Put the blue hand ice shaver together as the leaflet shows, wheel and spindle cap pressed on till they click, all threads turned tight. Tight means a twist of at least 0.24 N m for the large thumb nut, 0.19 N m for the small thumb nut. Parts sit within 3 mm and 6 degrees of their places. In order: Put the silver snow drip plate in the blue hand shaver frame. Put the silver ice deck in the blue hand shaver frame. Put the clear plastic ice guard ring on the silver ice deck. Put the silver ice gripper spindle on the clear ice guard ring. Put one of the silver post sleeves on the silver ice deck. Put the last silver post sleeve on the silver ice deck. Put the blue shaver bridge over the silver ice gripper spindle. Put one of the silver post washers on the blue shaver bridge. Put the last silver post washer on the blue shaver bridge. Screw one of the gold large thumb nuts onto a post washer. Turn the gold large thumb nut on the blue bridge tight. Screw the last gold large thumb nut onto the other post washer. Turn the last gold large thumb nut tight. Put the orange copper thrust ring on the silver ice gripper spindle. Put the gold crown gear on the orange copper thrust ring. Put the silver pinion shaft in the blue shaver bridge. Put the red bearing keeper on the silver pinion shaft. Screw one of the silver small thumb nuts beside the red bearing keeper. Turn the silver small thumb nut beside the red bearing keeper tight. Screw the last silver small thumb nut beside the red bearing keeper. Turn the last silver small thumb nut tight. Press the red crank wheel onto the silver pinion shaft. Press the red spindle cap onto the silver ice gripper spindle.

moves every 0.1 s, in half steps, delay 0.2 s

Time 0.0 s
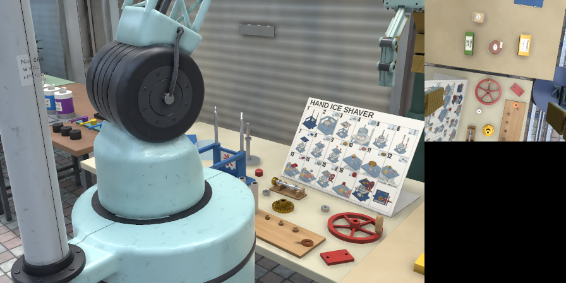C520 R609560508500600500431500427176e536396459

hold
R496500509
R489500525
R476500552
R464502579
R455502597
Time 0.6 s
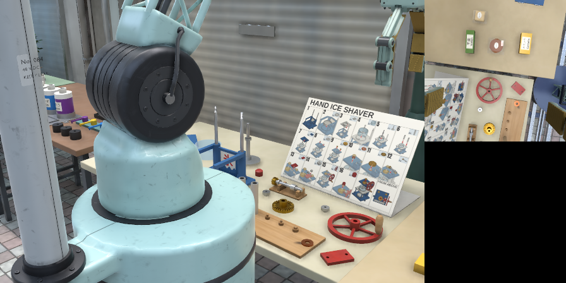C520 R608560511500600500431500428176e536396460

R454502602
R460500588
R468500572
R478500550
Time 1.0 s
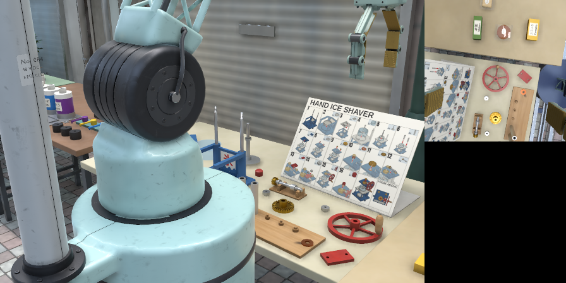C520 R598560531500600498431499428176e533398470

R484500532
R493500516
R497500507
hold
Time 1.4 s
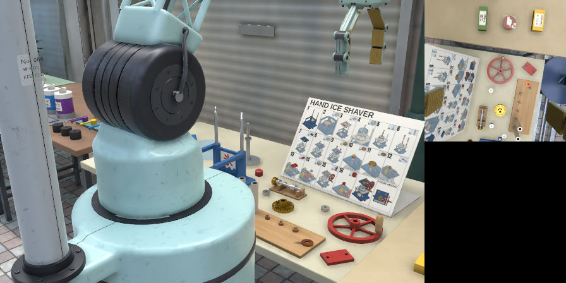C520 R594560541500600499431499428176e531400477

hold
R498500500
R490498510
R477496525
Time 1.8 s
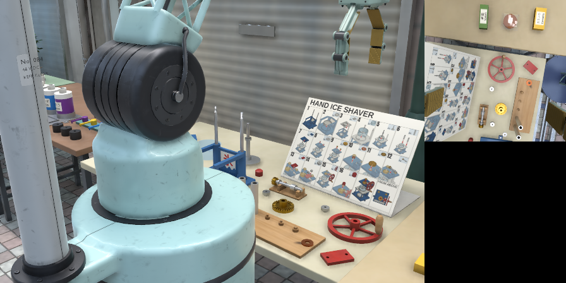C520 R594560541500600500431500427176e531400477

R456494550
R437492571
R426490583
R420488587
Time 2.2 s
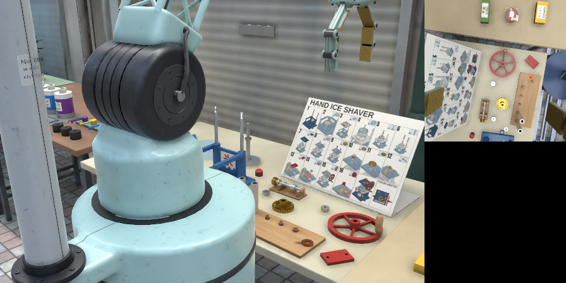C520 R587559549500600500431500428176e528399479

R421490589
R419490589
R421490589
R421490589
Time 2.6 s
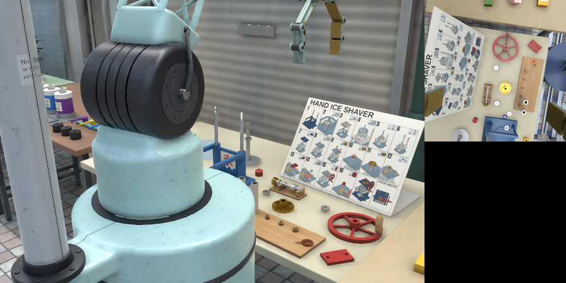C520 R570557567501600499431500428176e520401488

R421490589
R419490589
R419488589
R421490591
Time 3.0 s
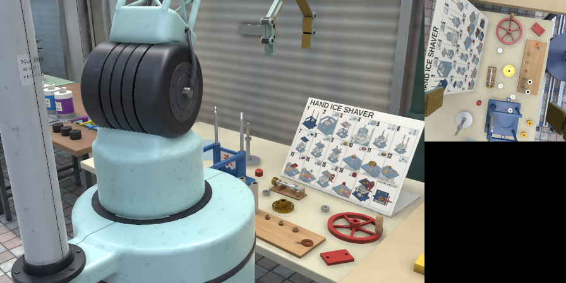C520 R553554586501600498431500428176e512403497

R421492591
R421490589
R424490584
R432492576
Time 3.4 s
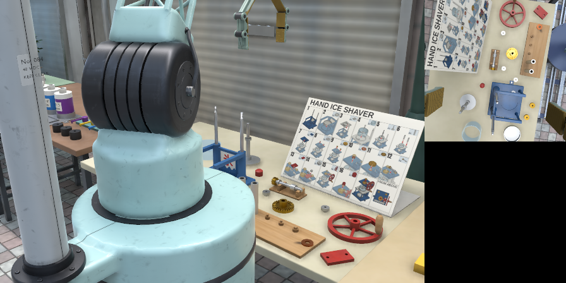C520 R536552605501600498431500428176e504408507

R444494563
R456494550
R471496535
R482498520
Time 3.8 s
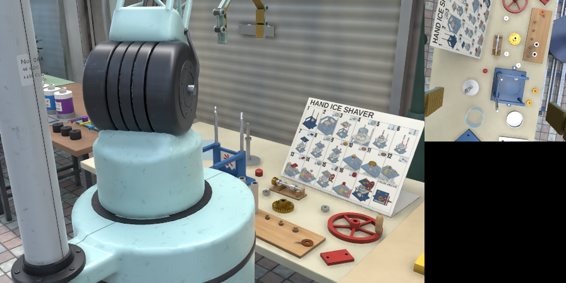C520 R522550620501600499431500428176e497413517

R494500509
hold
hold
hold
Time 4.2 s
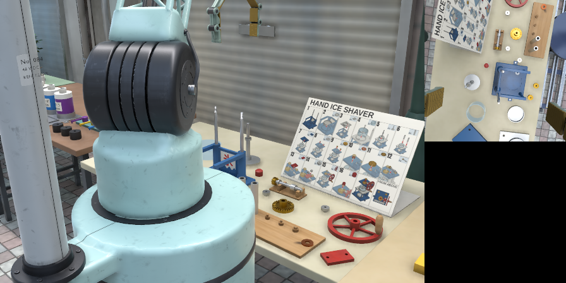C520 R519550623500600499431500427176e495415519

hold
R500506500
R500516500e500516500
R500528500e500530498
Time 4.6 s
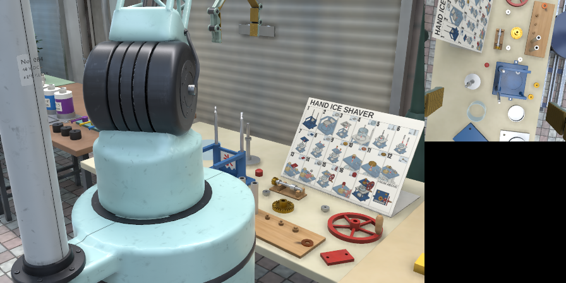C520 R519550623500600500431500427176e496415519

R500540498e500540498
R500546500e500542502
R500550500e501544504
R500550500e500544502
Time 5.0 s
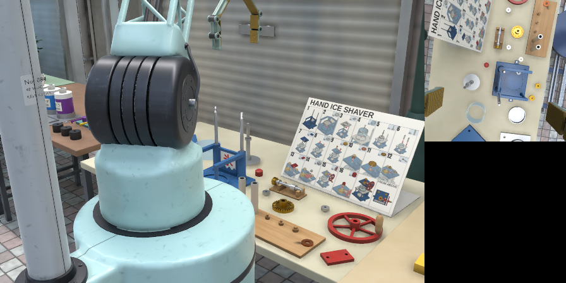C520 R519557623500600500431500427176e496420519

R500544500e500544500
R500542500e500542498
R500542500e500542500
R500542500e500542500
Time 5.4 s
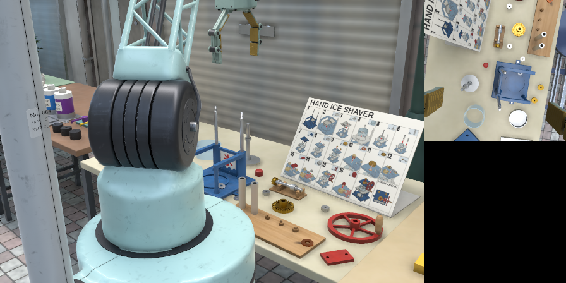C520 R519567623500600500431500427176e496430520

R500540502e500542500
R500540500e500542500
R500542500e500542500
R500544500e500542500
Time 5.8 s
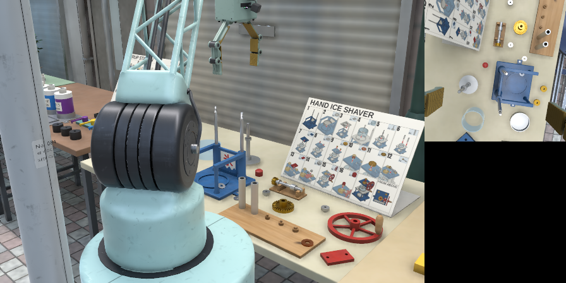C520 R519576623500600500431500427176e496439520

R500542500e500542500
R500542500e500542500
R500538500e500540498
R500540500e500540498
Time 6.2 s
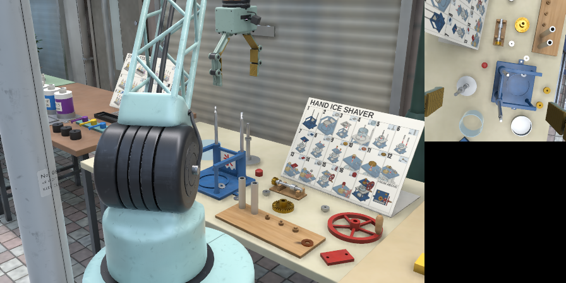C520 R519585623500600500431500427176e496447520

R500540500e500542500
R500540500e500542498
R500532500e499540496
R500520500e499528496
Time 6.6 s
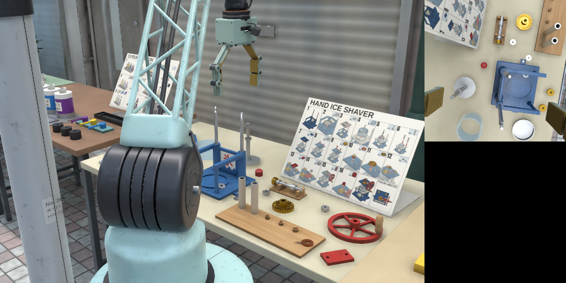C520 R519594623500600500431500427176e496456520

hold
hold
hold
hold
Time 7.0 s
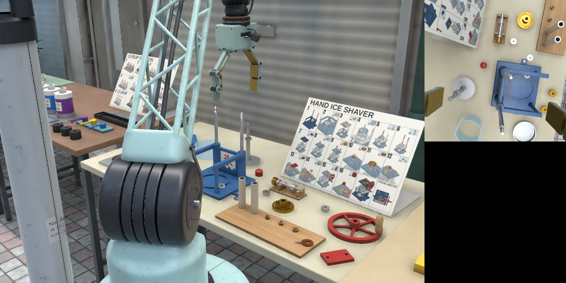C520 R519597623500600500431500427176e496462519

hold
R486506491498502498460
R469514480495502495460
R443524463484502483460
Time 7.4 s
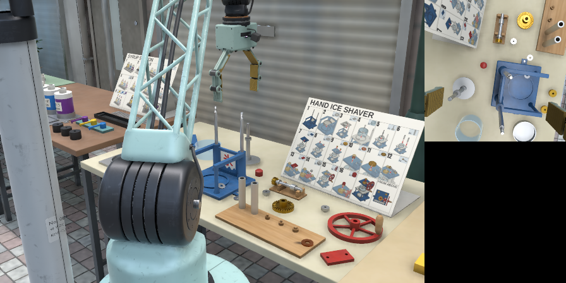C520 R519597623500600500431500428176e496462519

R426532448473502471460
R417536448466504466460
R428532452466504466460
R443536461469504472460
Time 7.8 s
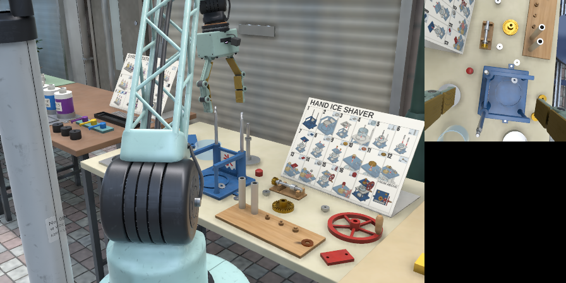C520 R506603614513598487430500429138e486462521

R456544468472504475460
R473556477473502477460
R484570485475502481460
R494588491483502487460
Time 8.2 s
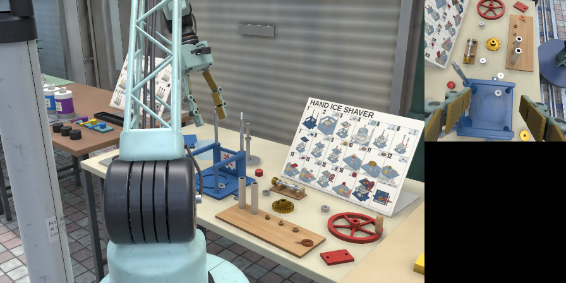C520 R495611606531590469428501431087e472471531

R504602491491502494473
R510604488
R513596485
R517580482
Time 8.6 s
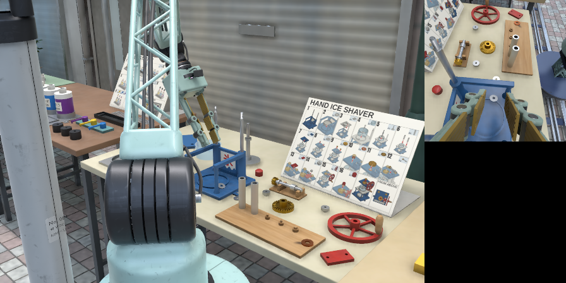C520 R494630604538583458427500432038e467486545

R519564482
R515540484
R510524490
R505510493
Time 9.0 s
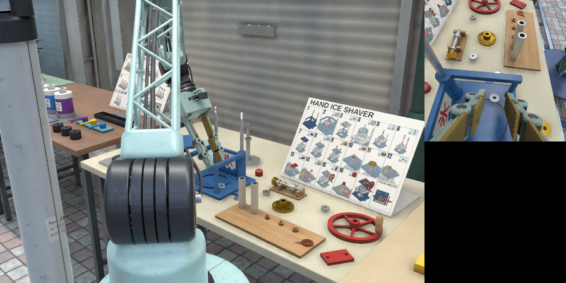C520 R498646600538582458427499432038e468494551

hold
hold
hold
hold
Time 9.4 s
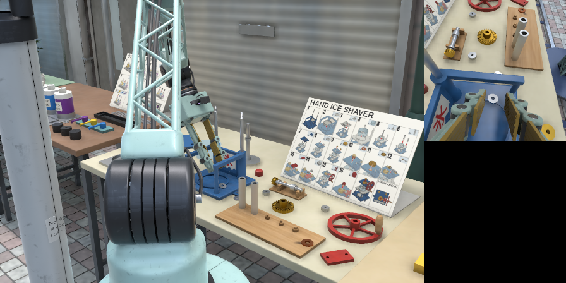C520 R499648599538583459427500432038e469494551

hold
R493486508
R488466513
R487434515
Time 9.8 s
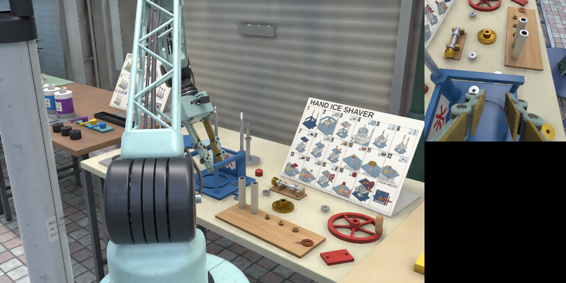C520 R499648599538583459427500432038e469494551

R488410513
R493392508
R497392503498500498540
R497406503498500498540
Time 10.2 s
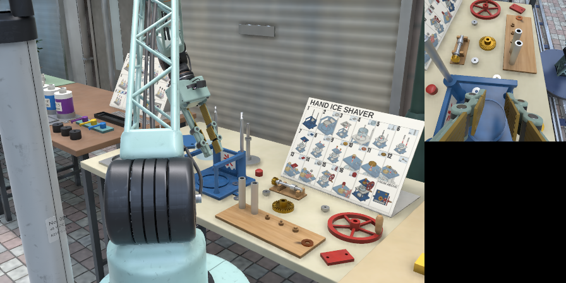C520 R496632602538583460427500432038e468488546

R489428506498500500540
R481460514500500502540
R468490521503500503540
R450528535508500509537
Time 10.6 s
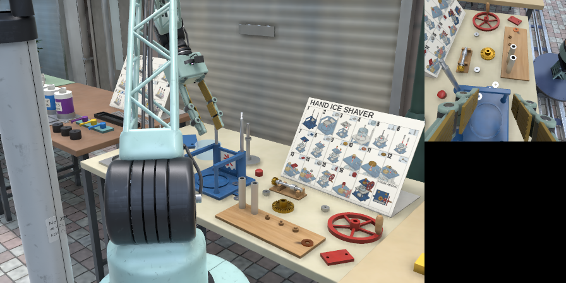C520 R494614603537584461427500431073e467479538

R436556546518498517500
R427576550523498524500
R423582551529496529500
R422586556531496530500
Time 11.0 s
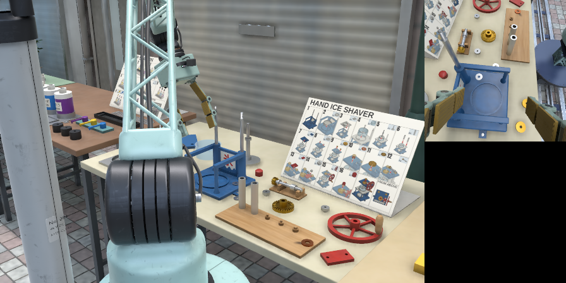C520 R483621611531590468428500431117e464480540

R423584553533496532500
R425582551533496532500
R430576548531496530500
R441564541523498524500
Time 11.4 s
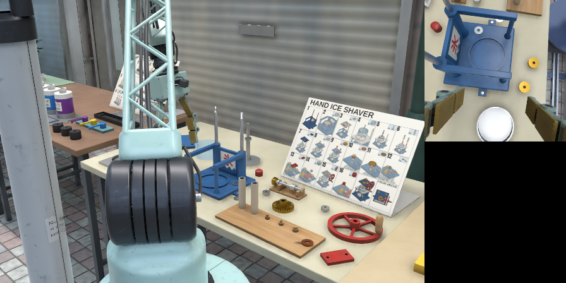C520 R467639622514598486430500429117e463482542

R456550532516500515500
R470532521
R480520512
R491510506
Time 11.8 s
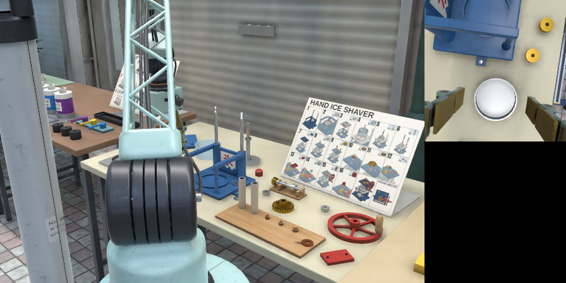C520 R455652630502600498431500428117e462487545

R497504503503500503500
R500500500
hold
R500502500
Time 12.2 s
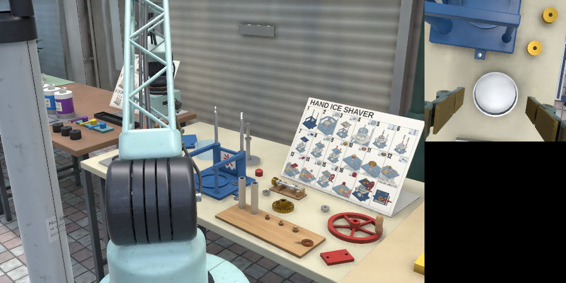C520 R453654631501600499431500428117e461488546

R500516500
R500532500
R500544498
R500546498
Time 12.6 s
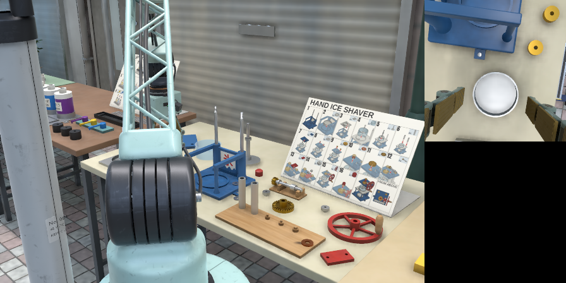C520 R453656631500600500431500428117e461489546

R500536500502498502500
R500522500
R500508500
hold
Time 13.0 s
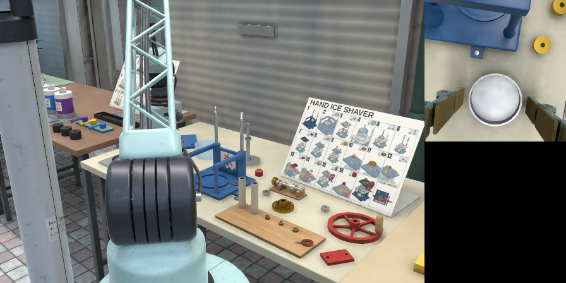C520 R453664631500600500431500427117e461494550

R500500500
R500500500500500500460
R500500500500500500460
R500500500500500500460
R500500500500500500460
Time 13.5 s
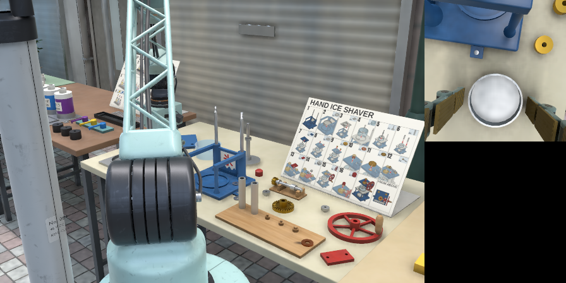C520 R453665631499600500431500427111e461494550

R500500500500500500490
R500500500500500500490
R500500500500500500490
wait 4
R500488500
R500472500
R505446497
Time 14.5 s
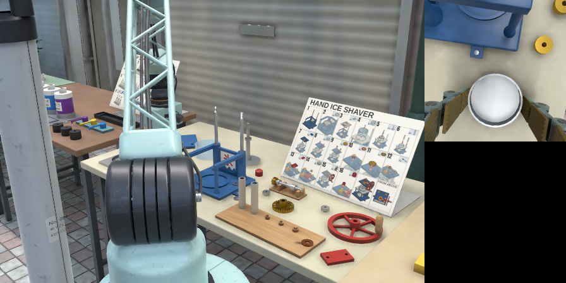C520 R453665631499600500431500427099e461494550

R513428493
R529412482
R543406472
R553412468
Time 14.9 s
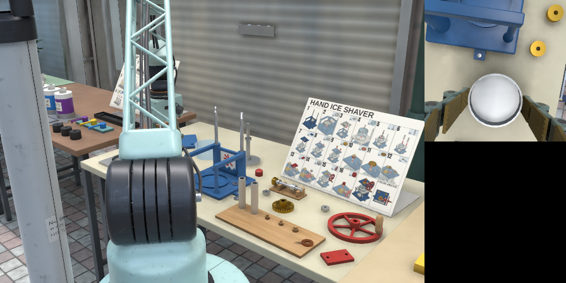C520 R455655631499600501431501427099e462487546

R556424467
R558444463496502499500
R563454462
R574468455
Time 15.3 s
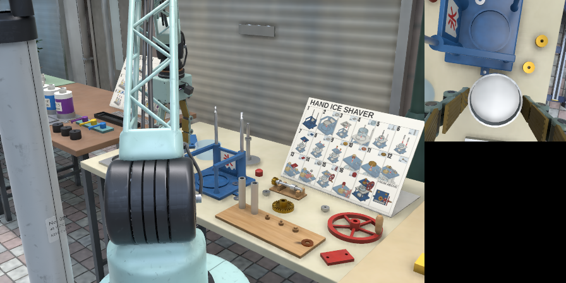C520 R465637624499600502431501427099e469474534

R583478449
R581484450
R572490456
R560502465
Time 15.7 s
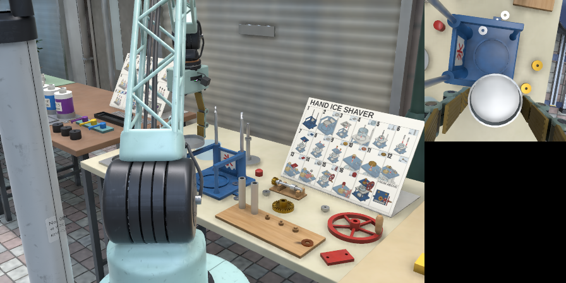C520 R480629615499600502431500428099e477466526

R547518472
R533536481
R520554488
R509576494
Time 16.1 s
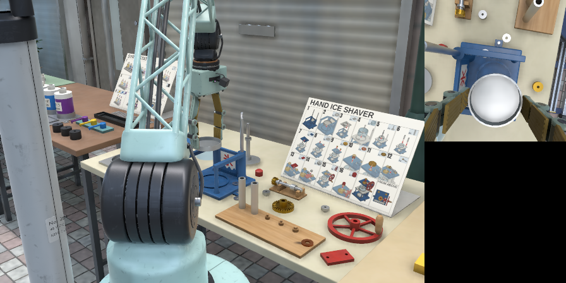C520 R493629607498600501431500428099e485463522

R504590499
R500588500
R500574500
R500550498
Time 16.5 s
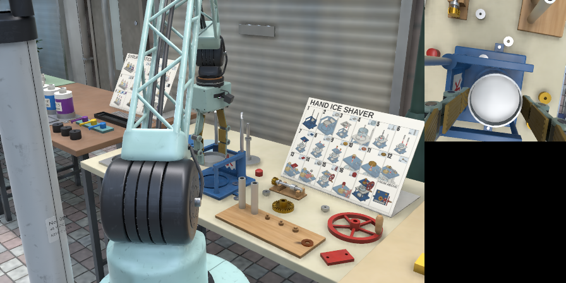C520 R496644606499600500431499428099e487470530

R500530500
R500510500
hold
hold
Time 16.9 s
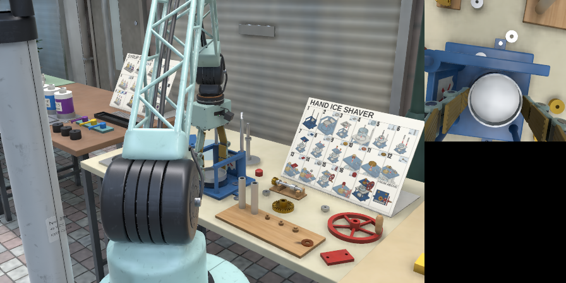C520 R496656605499600500431500428099e488477536

hold
R500502500
R502504502
R503506503
R503506503
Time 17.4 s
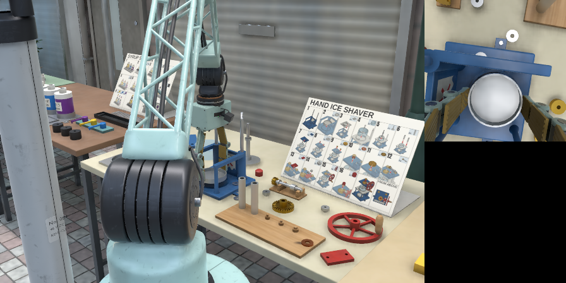C520 R496657605499600500431500428099e488477536

R502508502
R502510502
R500512500
R498512500
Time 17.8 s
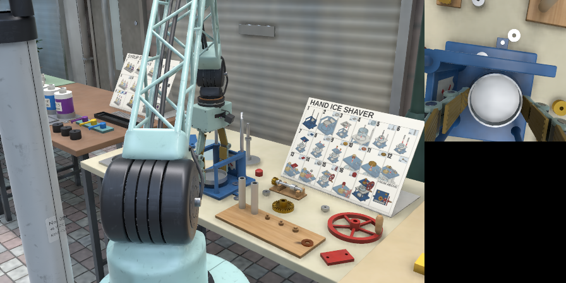C520 R496658606499600500431500428099e488478537

R498510500
R500508500
R500506500
hold
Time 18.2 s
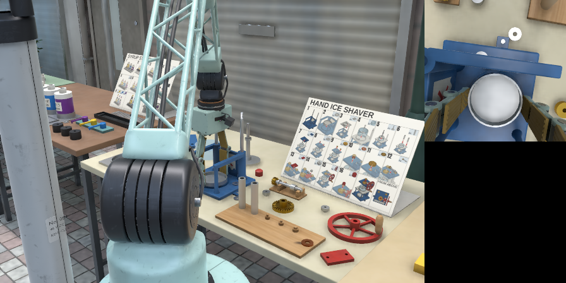C520 R496661606499600500431500428099e488480539

hold
R500500500
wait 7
R500500500500500500510
R500500500500500500506
hold
hold
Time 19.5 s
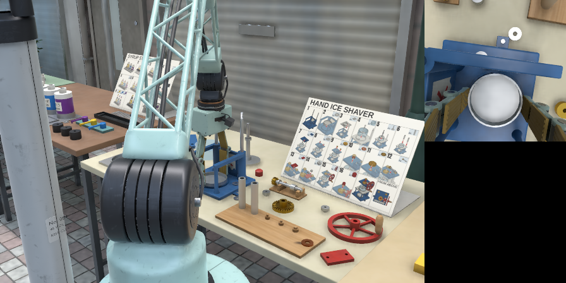C520 R496661606499600500431500428100e488480539

hold
hold
R500486498
R497466497
R497430497
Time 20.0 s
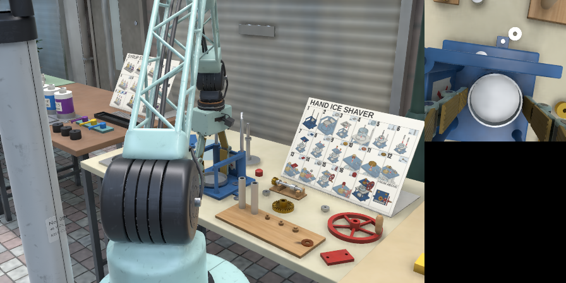C520 R496661606499600500431500428105e488480539

R497402497500500500527
R500380498
R500376500
R502376500
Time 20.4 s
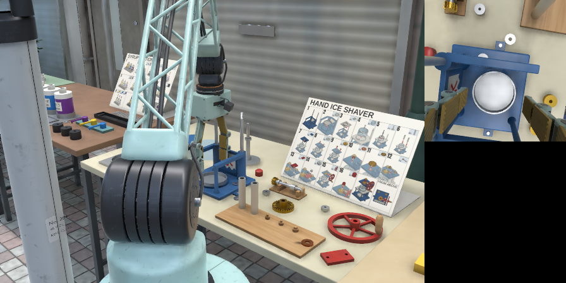C520 R496644605500600502431501428105e487471531

R500376500
R500386500
R497402503
R488426509
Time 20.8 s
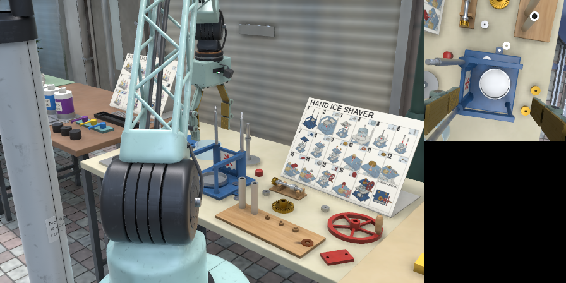C520 R496618605500600502431501428132e485458516

R477448515
R461476527498498500500
R443500539
R423526551
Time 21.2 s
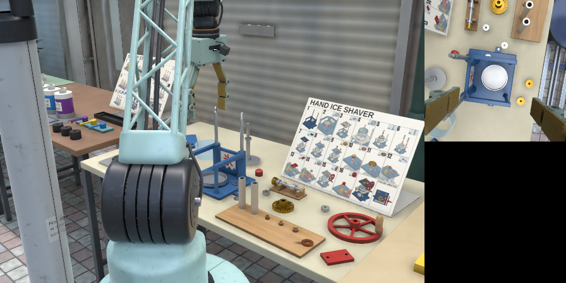C520 R493603607500600501431501428132e483453509

R410544558
R405556561
R405562561
R407564561502498502500
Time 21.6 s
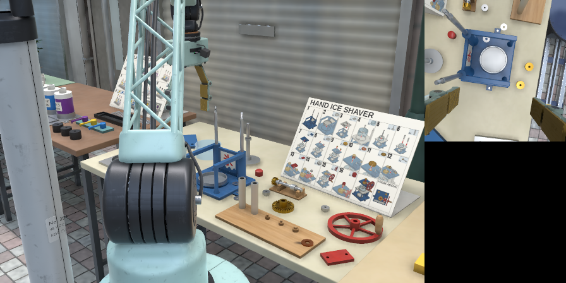C520 R476609618500600500431500427132e476459517

R407564561
R409564560
R408564559
R406564559
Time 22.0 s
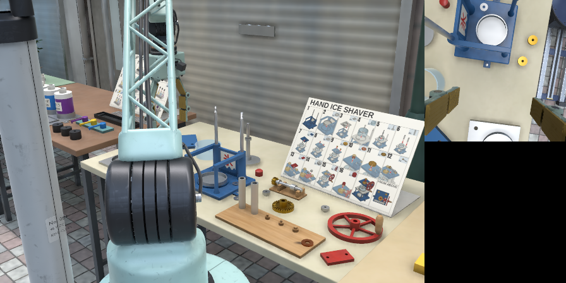C520 R456622631501600499432500427132e465471531

R407564561
R409564562505498503500
R409564560
R412562558
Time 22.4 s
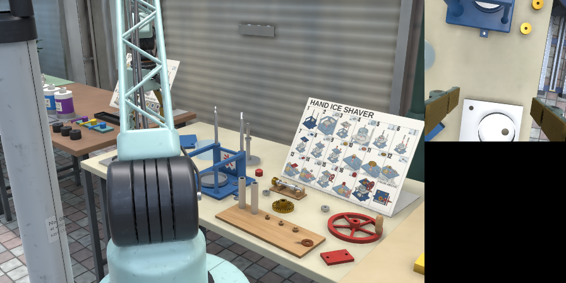C520 R437635643501600499432500427132e454486544

R418558554
R432550545
R444540536
R464526524
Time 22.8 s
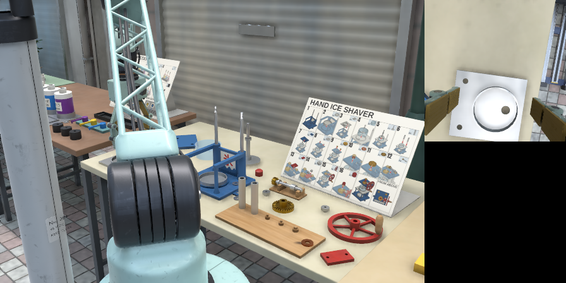C520 R419647655501600498432499426132e442504554

R477516515
hold
hold
hold
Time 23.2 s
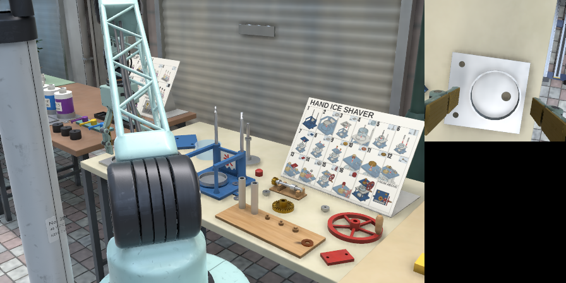C520 R411652660500600500432500426132e437513558

R500500502
R498504502500500500500
R498518502
R498536500
